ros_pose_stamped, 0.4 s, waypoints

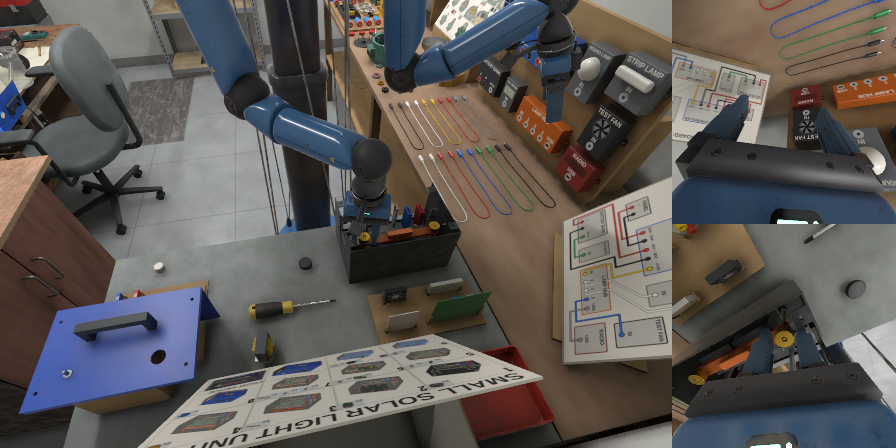R 416 73 128, 0 0 -100, -32 -95 0, 33. L 271 549 316, 19 32 -93, -87 50 0, 94. Base. Camera 861 -78 726, -63 12 -76, 20 98 -1
right_pose: {position: {x: 0.4164, y: 0.0732, z: 0.1277}, orientation: {x: -0.987, y: 0.163, z: 0.001, w: 0.001}}
right_gripper: {position: 0.0334}
left_pose: {position: {x: 0.2710, y: 0.5494, z: 0.3157}, orientation: {x: -0.490, y: 0.851, z: 0.095, w: 0.166}}
left_gripper: {position: 0.0940}
base: {forward: 0.0000, left: 0.0000, turn_left: 0.000}

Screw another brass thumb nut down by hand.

right_pose: {position: {x: 0.4166, y: 0.0737, z: 0.1277}, orientation: {x: -0.987, y: 0.160, z: 0.002, w: 0.000}}
right_gripper: {position: 0.0004}
left_pose: {position: {x: 0.2709, y: 0.5493, z: 0.3158}, orientation: {x: -0.490, y: 0.851, z: 0.095, w: 0.166}}
base: {forward: 0.0000, left: -0.0001, turn_left: 0.000}
